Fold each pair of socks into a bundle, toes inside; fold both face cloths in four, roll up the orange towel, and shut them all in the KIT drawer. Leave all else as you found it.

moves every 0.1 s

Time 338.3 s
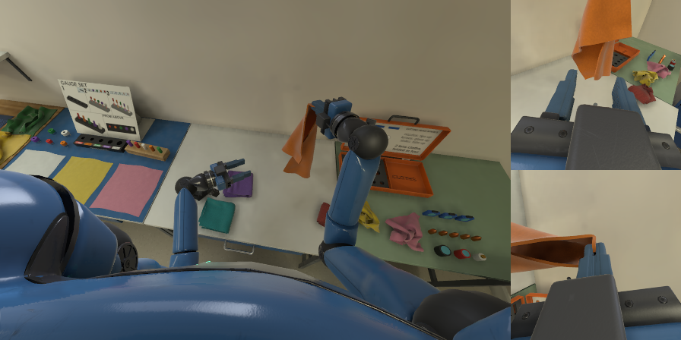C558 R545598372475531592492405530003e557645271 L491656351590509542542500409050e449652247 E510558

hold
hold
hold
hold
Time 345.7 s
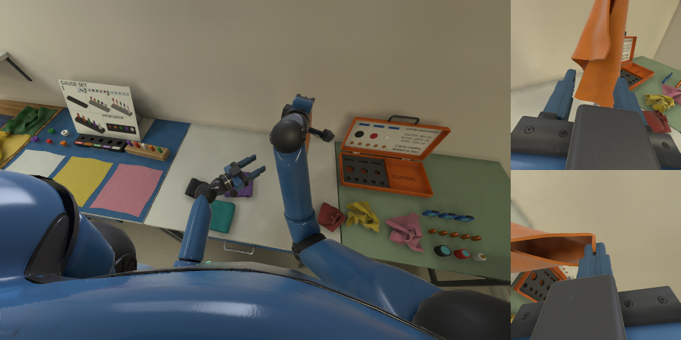C558 R539598373538531587513405528003e537641275 L503653354582497556557500417053e447651242 E510558

R499499499500504500500 L503499500
R499499500500504500500 L502500500501499500500
R498500500500503500500 L501499501501499500503
R499500499500503500500 L502499500500499499500
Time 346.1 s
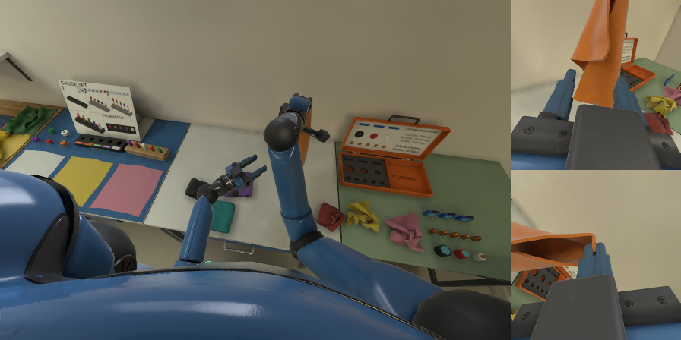C558 R538598373543531585514405528003e535640276 L504653355582496558558501418053e447651241 E510558

R499500500500503500500 L502499500
R499500500500502500500
R499499500500502500500 L501500500
L501499500500499500500
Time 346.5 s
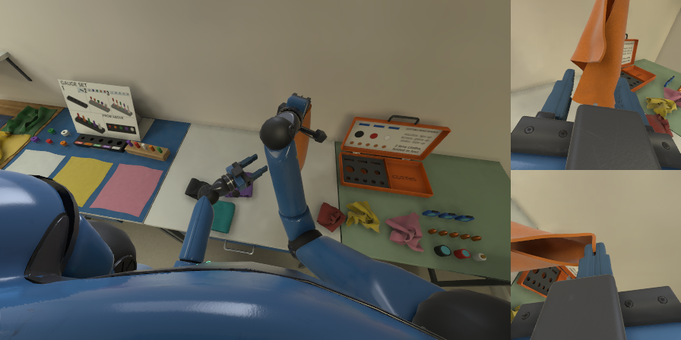C558 R538598373546531583515405527003e534640277 L505653355581495558558500419056e446651241 E510558

L501499500
R500500499501501501500
hold
L500500500
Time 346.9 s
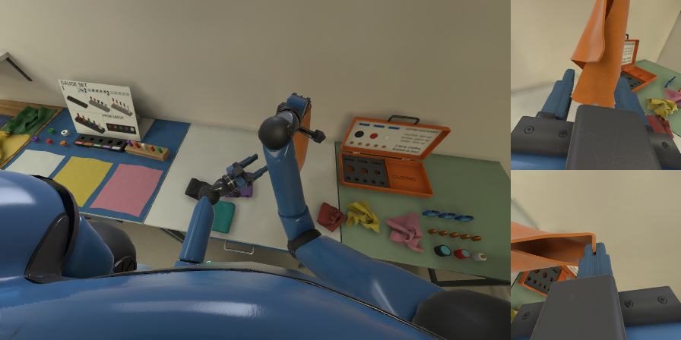C558 R538598373547531583516405527003e534640277 L505653355581495559559500419056e446651241 E510558

hold
hold
hold
hold
hold
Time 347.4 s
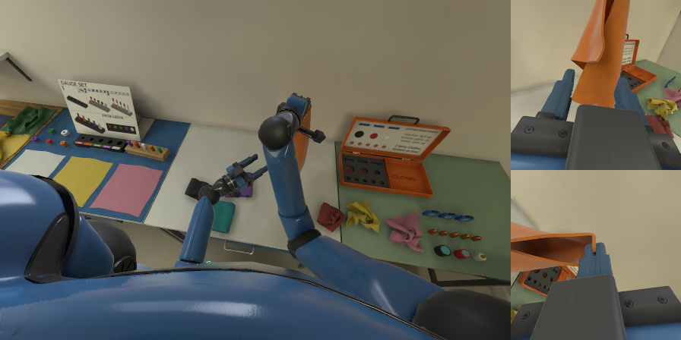C558 R538598373547531583516405527003e534640277 L505653355581495559559500419056e446651241 E510558

hold
hold
hold
hold
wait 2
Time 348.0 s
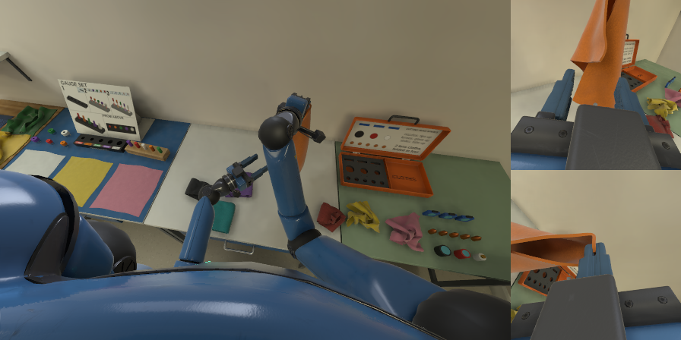C558 R538598373547531583516405527003e534640277 L505653355581495559559500419056e446651241 E510558

hold
L503499502
L507498504
L512498507
L515498510
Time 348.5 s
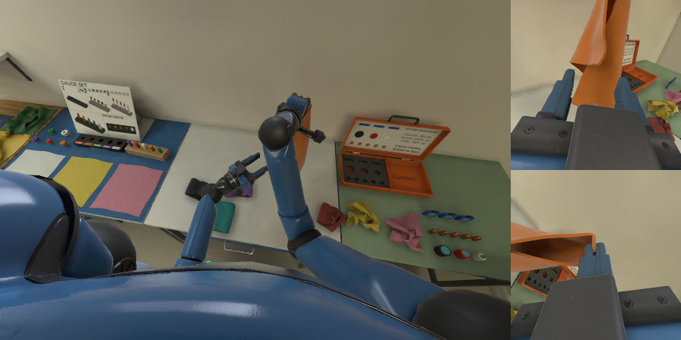C558 R538598373547531583516405527003e534640277 L509652357581495559559500419056e446652244 E510558

L516497511
L517497511
L517497511
L517497511
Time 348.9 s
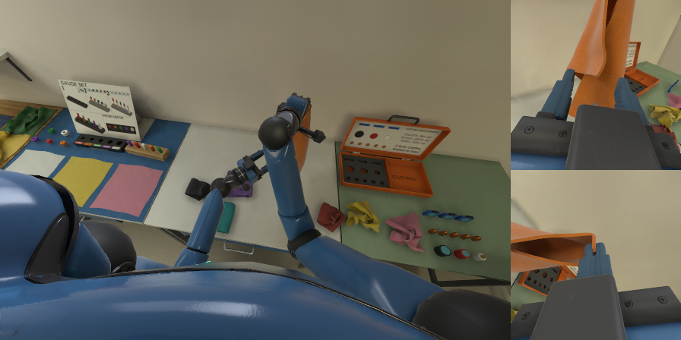C558 R538598373547531583516405527003e534640277 L516651362581495559559500419056e447652250 E510558

L517498511
L516497510
L512497508
L508499505
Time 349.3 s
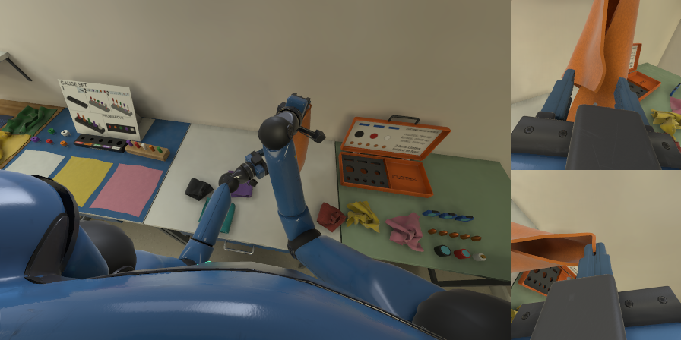C558 R538598373547531583516405527003e534640277 L523650366581495559559500419056e449652256 E510558

hold
L501499500
hold
hold
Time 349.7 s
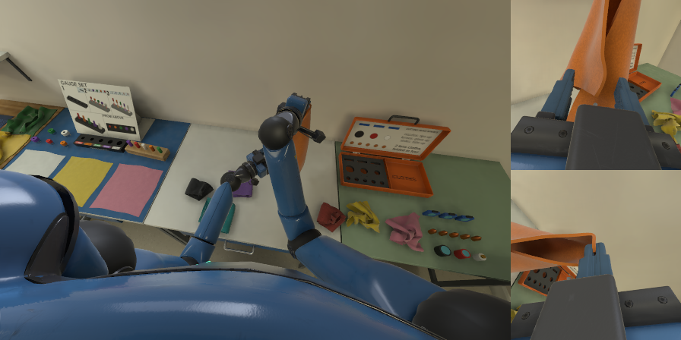C558 R538598373547531583516405527003e534640277 L524650367581495559559500419056e449652257 E510558

L500500500500500500490
hold
hold
hold
L500500499501500500488
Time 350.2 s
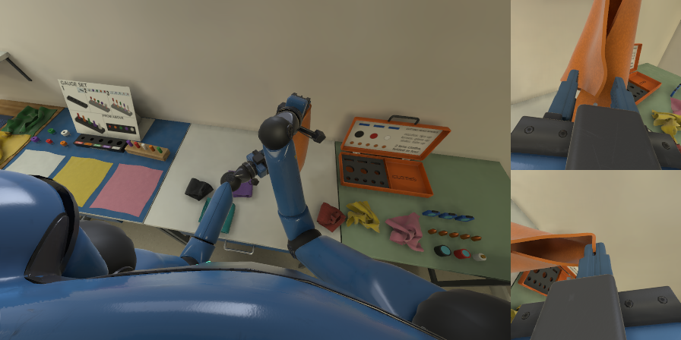C558 R538598373547531583516405527003e534640277 L524650367581495559559500419046e449652257 E510558

hold
hold
L500499500
L500499500500500500488
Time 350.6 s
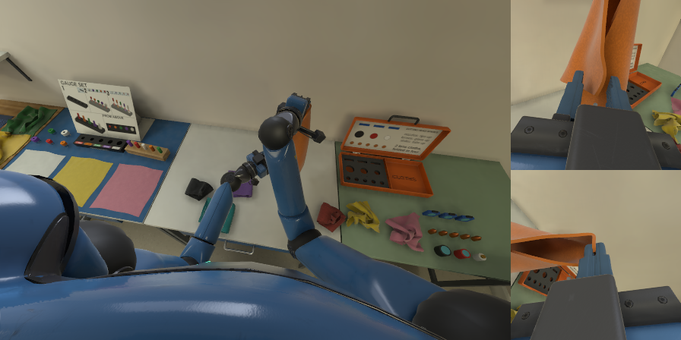C558 R538598373547531583516405527003e534640277 L524650367581495559559501419034e449652257 E510558

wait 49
L500500500500500500490
L500500500500500500490
L500500500500500500490
hold
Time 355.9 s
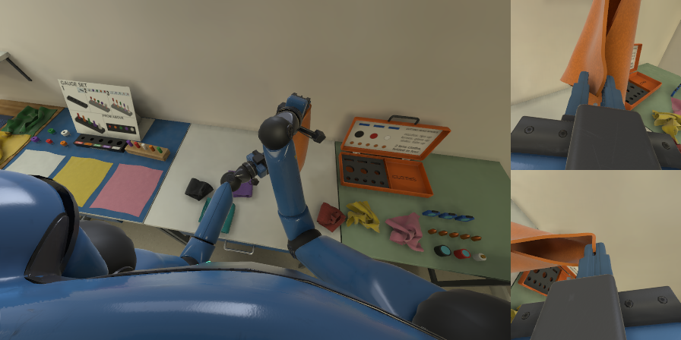C558 R538598373547531583516405527003e534640277 L524650367581495559559501419014e449652257 E510558

hold
L500499499500500500497
hold
hold
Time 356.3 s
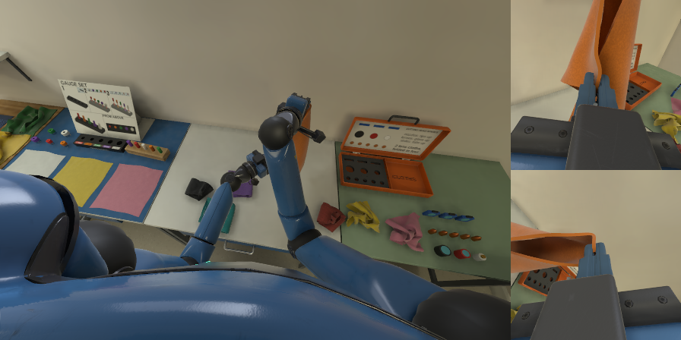C558 R538598373547531583516405527003e534640277 L524650367581495559559501419008e449652257 E510558

L500500500500500500495
hold
hold
hold
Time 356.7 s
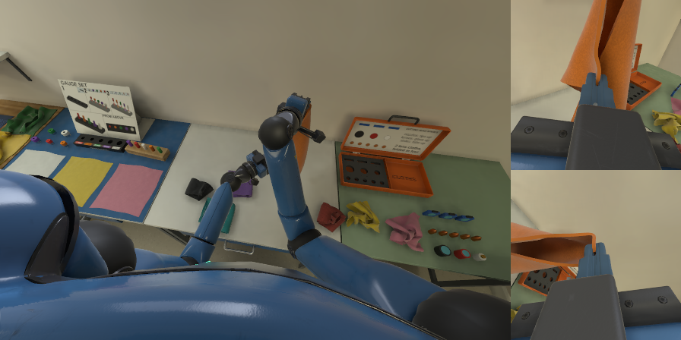C558 R538598373547531583516405527003e534640277 L524650367581495559559501419003e449652257 E510558

hold
hold
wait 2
L500499500
hold
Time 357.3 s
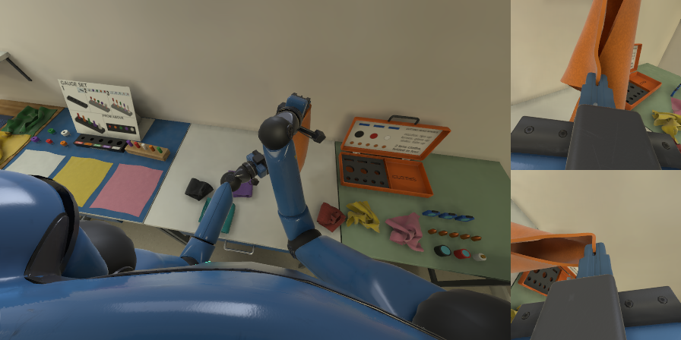C558 R538598373547531583516405527003e534640277 L524650367581495559559501419003e449652257 E510558

R501499501500499500500 L499498501501500501500
R502498501 L499497502501500502500
R503498501500498500500 L499497502501500503500
R503498502499498500500 L499497503502500503500
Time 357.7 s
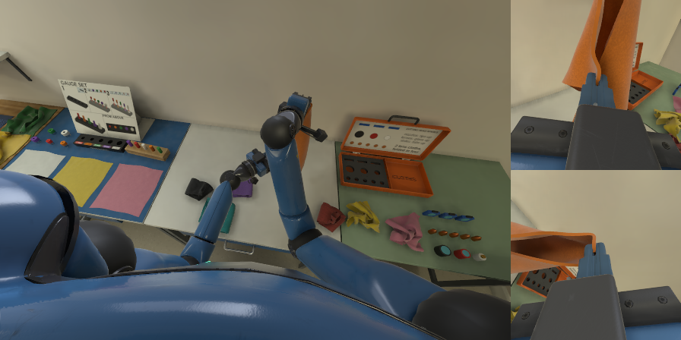C558 R539598373545531583515405527003e535640277 L523649368581496559559503419003e450652258 E510558

R504498502499498500500 L499496504503501504500
R505497502500497500500 L499495504503501505500
R505497502500496500500 L499493505503500505500
R506497503500496500500 L499492505504500506500
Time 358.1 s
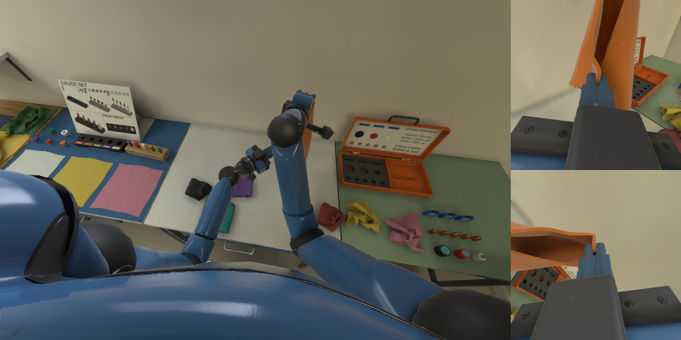C558 R540597374542532585514405529003e536640278 L523647369581499558558509419003e450652260 E510558

R507497503500496500500 L499492505505501507500
R507497503499496500500 L498492506505501507500
R507498504499495501500 L498491508505501508500
R508499505499495501500 L497490508505501509500
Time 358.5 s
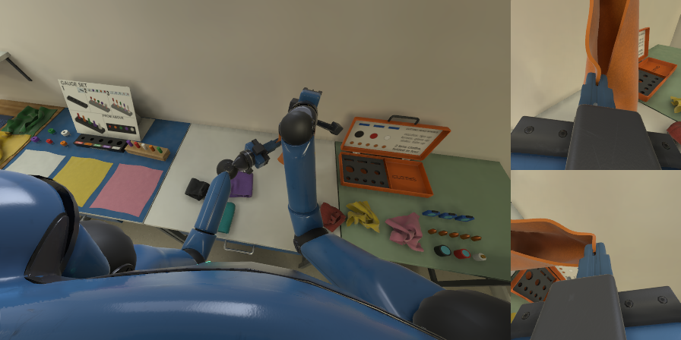C558 R543596376536533587512406531003e539640279 L522643373582504557555523419003e451652263 E510558

R510499506499494500500 L497489509506500509500
R510498505499493500500 L497488509507501509500
R511498505499493500500 L497487510507501510500
R511499505499493500500 L496487511507501511500
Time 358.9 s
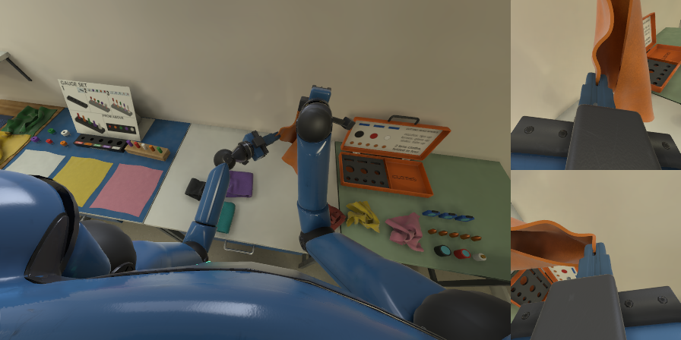C558 R548595379527535590509406533003e543640280 L521638377582511557549538422003e452651269 E510558

R511499506499493500500 L496487511507501512500
R511500506499493500500 L496486511507501511500
R511501506499493500500 L496486510507501511500
R511503505499493500500 L497487510507501511500
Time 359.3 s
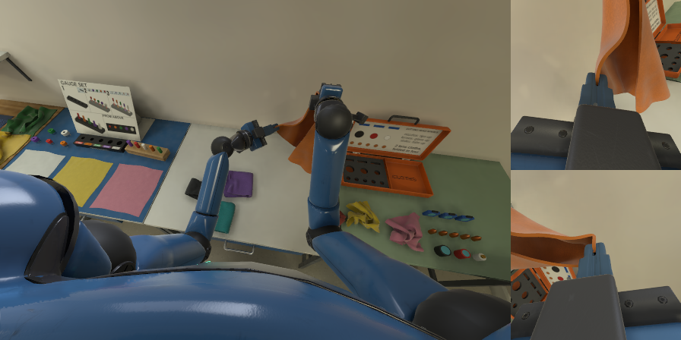C558 R553596382517536592505407536003e549639281 L519632382580519557540554426003e454649276 E510558

R511503505498493500500 L497487511508501511500
R511504505498493500500 L497487511508501511500
R510504506499492500500 L497487511507501511500
R510505506499492500500 L498487511507501511500
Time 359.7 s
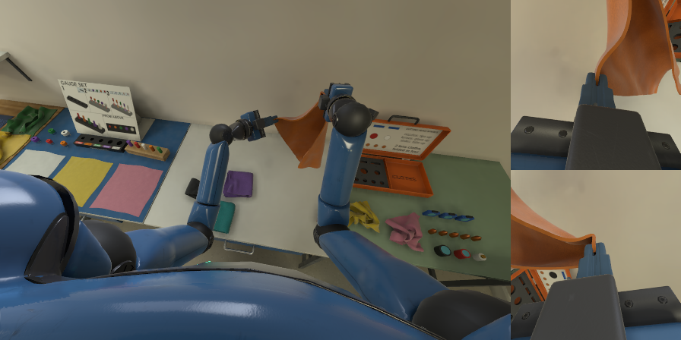C558 R558597384507538592501407538003e554639282 L517627387577526558529568432003e455647283 E510558

R510506505499493500500 L498487511507501511500
R509507505499493500500 L499488510507501511500
R508507506498493500500 L499488510507501512500
R508507506498493500500 L499488510507501511500
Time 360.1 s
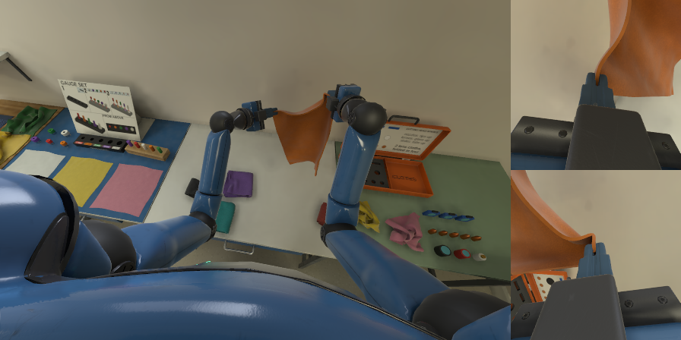C558 R562601387496540592497408540003e559639283 L517621392573532560514579440003e457644290 E510558

R508508506499493500500 L500489510507501511500
R507507506499493500500 L501490510507501511500
R507507506499493500500 L501491510507501511500
R507507505499493500500 L500492509507501510500
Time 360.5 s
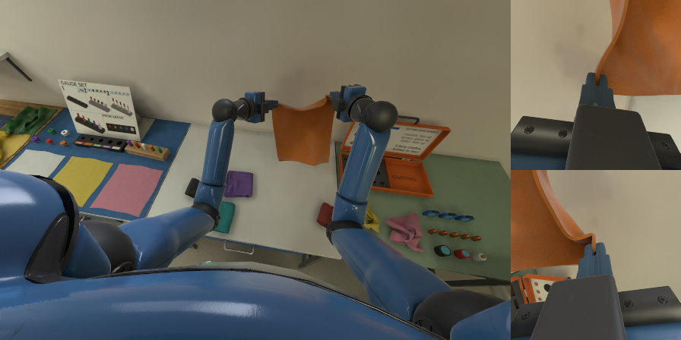C558 R565604390486541590493409541003e563638283 L517617396568538563500586448003e460641296 E510558

R505507505499494500500 L500491508507501509500
R505506505499494500500 L500493508506501509500
R504505504499495500500 L501494507505501508500
R504505503499495500500 L501494506505500507500
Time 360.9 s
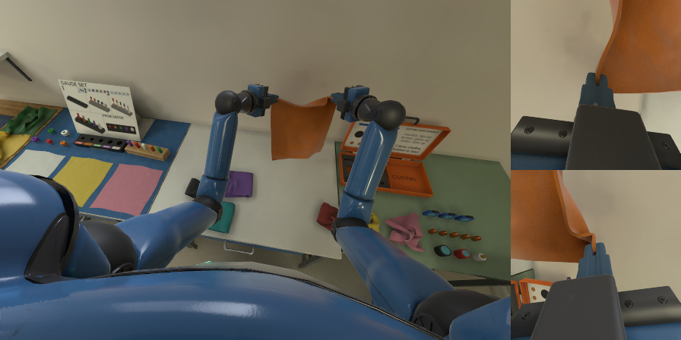C558 R567607392478542588489409541003e566637284 L517614400564541565487589457003e462638300 E510558

R503505503499495500500 L501494506505500507500
R503504503499496500500 L501496505504501506500
R503504503500497500500 L501496504503501506500
R502503503500497499500 L501496504503500505500
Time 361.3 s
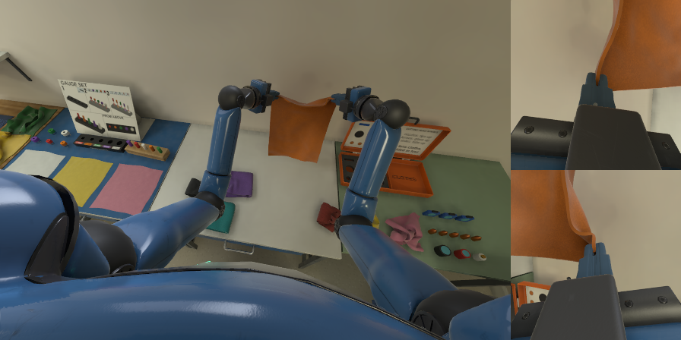C558 R568609394473543586487410541003e568636285 L517612402561543567479590462003e463636303 E510558

R502503502499497499500 L500497503503500504500
R501502502499498500500 L500498503503500503500
R501501502500499500500 L501498502502501503500
R501501501500499500500 L501498501
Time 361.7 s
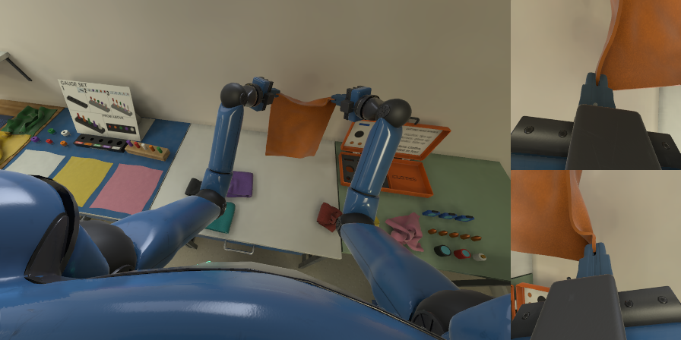C558 R569610395470544585485410541003e569635286 L518611404558544569473590466003e464635304 E510558

R501501500500499500500 L500498501501500501500
L500499501501500501500
L500499500
hold
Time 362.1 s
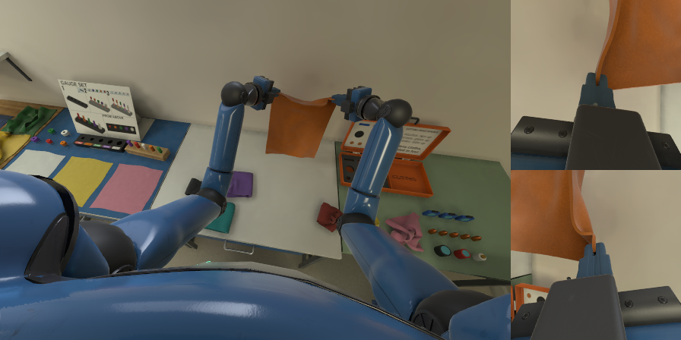C558 R570611395469544584485410541003e570635286 L518611404558544569472590466003e465635304 E510558

hold
hold
hold
L500499499
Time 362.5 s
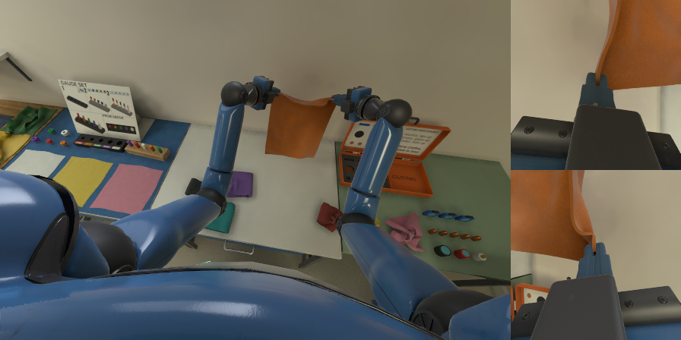C558 R570611395469544584485410541003e570635286 L518611404558544569472590466003e465635304 E510558

hold
hold
hold
hold
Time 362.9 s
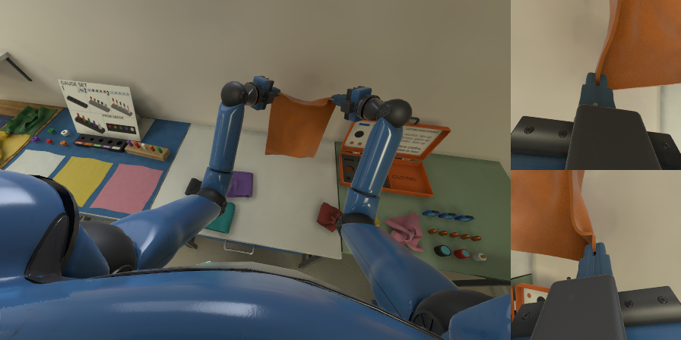C558 R570611395469544584485410541003e570635286 L518611404558544569472590466003e465635304 E510558

hold
hold
hold
hold
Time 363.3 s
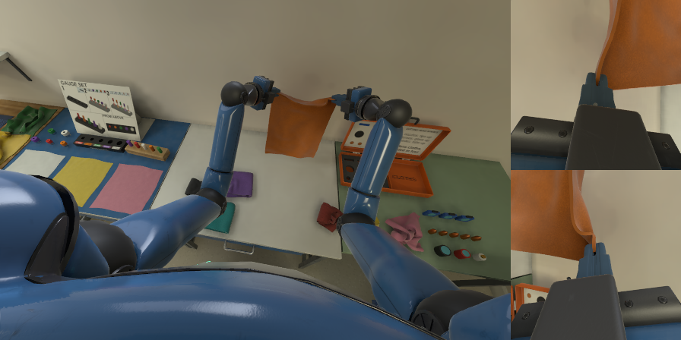C558 R570611395469544584485410541003e570635286 L518611404558544569472590466003e465635304 E510558

hold
hold
hold
hold
